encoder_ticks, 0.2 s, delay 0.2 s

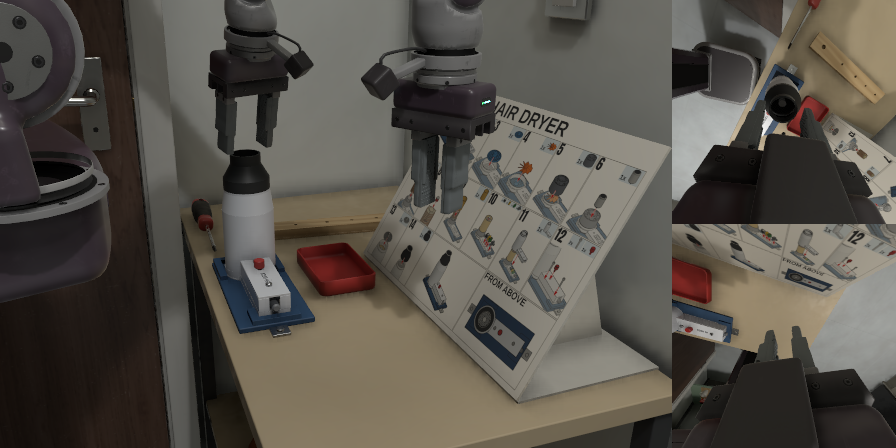R joints 4 25 20 96 0 39 -18, 464 -220 202, 0 0 -100, 24 -97 0, 24. L joints -21 16 27 100 -16 42 127, 404 104 209, -1 20 -98, 100 6 1, 51. Torso joints 739. Base. Camera -19 -718 429, 54 77 -35, 82 -57 0
2099,2331,2277,3137,2052,2491,1839,24,1813,2233,2355,3191,1864,2524,3493,51,739,0,0,2048

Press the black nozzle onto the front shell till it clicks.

2099,2332,2277,3136,2052,2491,1840,24,1876,2094,2351,3314,1894,2508,3306,51,739,0,0,2048
